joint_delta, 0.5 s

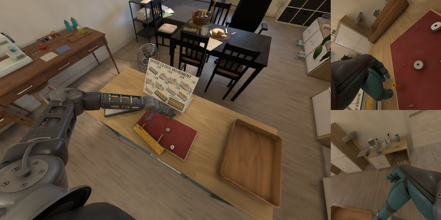R joints -56 11 68 144 54 -58 86, 255 -553 293, 78 25 -57, 9 -95 -29, 96, tips 15 -12 123, 21 106 124, 4 106 125, -13 107 122. L joints 57 62 -87 100 68 -27 -28, 539 250 80, 29 14 -95, -43 90 0, 27, tips 15 -26 124, 24 -68 125, 7 -68 125, -10 -40 66. Torso joints 417. Base. Head 36 59. Camera 215 40 786, 42 31 -85, 59 -81 0

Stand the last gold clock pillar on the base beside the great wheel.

R500500501500501500500500 L503484471472497529500488t500494500i500507500m500507500r500499499 E500500
